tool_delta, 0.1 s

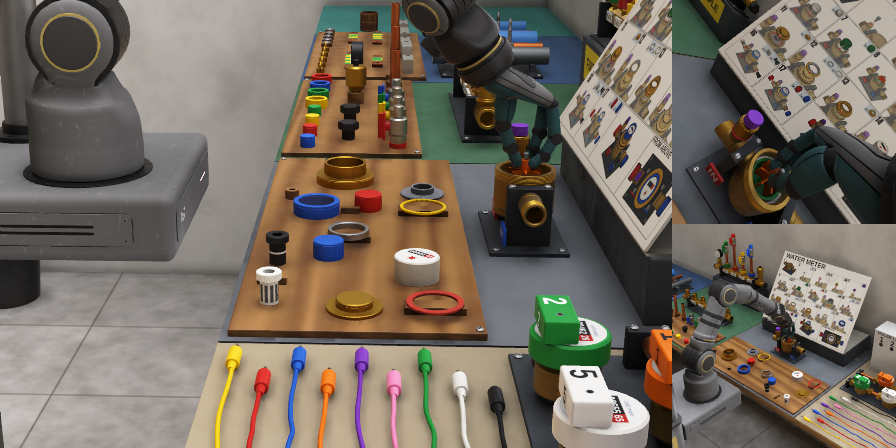R 220 348 1252, 3 100 1, 99 -3 14, 3, tips 13 30 104, 20 45 105, 5 47 105. Base. Camera 1264, 0 32 95, 100 0 0

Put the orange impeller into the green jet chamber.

R500500508500500500497t501510497i498495498m500494497
